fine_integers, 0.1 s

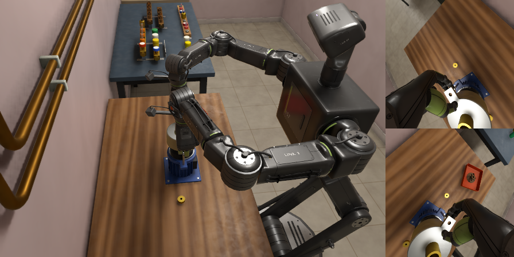R 474 -190 1007, -7 60 -80, -4 -80 -60, 30, tips 15 25 124, 24 69 125, 7 70 125, -10 40 66, -21 39 59. L 475 -48 1006, -7 -60 -79, 5 -80 60, 29, tips 15 -25 124, 24 -69 126, 6 -69 126, -10 -40 66, -22 -39 60. Base. Camera 552 734 1772, -11 -74 -66, -99 13 2
47393,-19043,100665,-24938,218,1111,2974,1503,2462,12440,2378,6916,12511,670,6955,12525,-966,3974,6640,-2134,3907,5935,47476,-4806,100612,24924,387,-1071,2864,1516,-2501,12433,2414,-6856,12598,617,-6873,12574,-989,-4012,6629,-2151,-3918,5952,0,0,0

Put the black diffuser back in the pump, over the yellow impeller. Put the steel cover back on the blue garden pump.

47429,-19024,98738,-24939,195,1124,2723,1490,2468,12439,2333,6730,12539,570,6658,12525,-968,3977,6655,-2096,3907,5903,47400,-4866,98799,24948,381,-1059,2648,1527,-2497,12434,2392,-6631,12564,604,-6655,12514,-995,-4052,6614,-2096,-3952,5903,-4,-14,-4
